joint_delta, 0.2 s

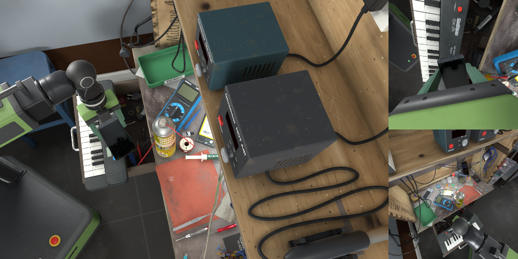R joints -67 34 -13 -90 -88, 320 485 71, 20 -9 -98, 43 90 0, 73. Torso joints 581. Camera 711 268 1024, -16 35 -92, 86 52 5

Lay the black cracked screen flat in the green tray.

R497499506496502495
